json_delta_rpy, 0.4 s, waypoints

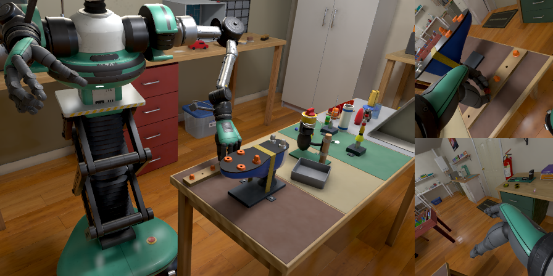R 527 -187 409, 63 56 -54, 70 -72 6, 96, tips 15 -12 123, 21 106 124, 4 106 125, -13 107 122, -28 104 102. L 362 299 33, -1 -1 -100, -98 21 0, 18, tips 15 -30 124, 24 -63 125, 6 -62 125, -10 -41 66, -21 -39 59. Base. Camera 1136 -254 614, -75 47 -46, 51 86 5

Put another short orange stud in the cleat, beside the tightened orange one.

{"right": {"position": {"x": -0.3, "y": -0.1, "z": 0.2}}, "left": {"position": {"x": -0.3, "y": 0.2, "z": -1.3}, "rotation": {"roll": 0.0, "pitch": 0.0, "yaw": 0.1}, "grip": 0.05, "thumb": {"thumb_x": -0.9, "thumb_y": -6.3, "thumb_z": 0.0}, "index": {"index_x": 0.0, "index_y": 7.4, "index_z": 0.0}, "middle": {"middle_x": 0.0, "middle_y": 6.4, "middle_z": -0.1}, "ring": {"ring_x": -0.3, "ring_y": 0.7, "ring_z": -0.7}, "little": {"little_x": -0.2, "little_y": 0.0, "little_z": -0.2}}, "base": {"forward": 0.0, "left": 0.1, "turn_left": 0.0}}
